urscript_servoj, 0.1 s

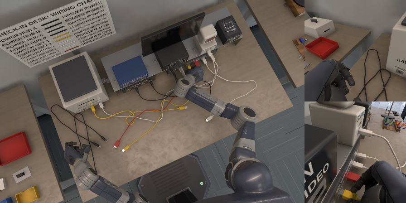R joints 42 52 -85 77 5 -91 137, 587 -327 791, 47 -6 -88, -4 -100 4, 3, tips 13 33 124, 16 57 126, 7 45 62, -10 44 55, -22 42 50. L joints 4 6 22 121 2 -81 37, 457 331 874, 38 -29 -88, -61 -79 0, 13, tips 17 -27 107, 17 -67 108, 7 -43 74, -10 -40 66, -22 -39 59. Torso joints 538. Base. Camera 302 36 1996, 17 -8 -98, -42 -91 0
servoj([0.7380, 0.9083, -1.4805, 1.3404, 0.0863, -1.5954, 2.3835]) # right
rq_move(247) # right
set_thumb([0.013, 0.033, 0.124]) # right
set_index([0.016, 0.057, 0.126]) # right
set_middle([0.007, 0.045, 0.062]) # right
set_ring([-0.010, 0.044, 0.055]) # right
set_little([-0.022, 0.042, 0.050]) # right
servoj([0.0639, 0.0978, 0.3799, 2.1047, 0.0367, -1.4067, 0.6388]) # left
rq_move(220) # left
set_thumb([0.017, -0.027, 0.107]) # left
set_index([0.017, -0.067, 0.108]) # left
set_middle([0.007, -0.043, 0.074]) # left
set_ring([-0.010, -0.040, 0.066]) # left
set_little([-0.022, -0.039, 0.059]) # left
set_torso([0.538])
set_base([0.000, 0.000, 0.0000])

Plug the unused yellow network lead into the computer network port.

servoj([0.7179, 0.9153, -1.4682, 1.3137, 0.0912, -1.5834, 2.3817]) # right
rq_move(255) # right
set_thumb([0.020, 0.055, 0.116]) # right
set_index([0.020, 0.034, 0.116]) # right
servoj([0.0630, 0.1004, 0.3789, 2.1007, 0.0342, -1.4063, 0.6395]) # left
rq_move(219) # left
set_index([0.017, -0.068, 0.108]) # left
set_middle([0.007, -0.043, 0.075]) # left
set_little([-0.022, -0.039, 0.060]) # left
set_base([0.000, 0.000, 0.0001])
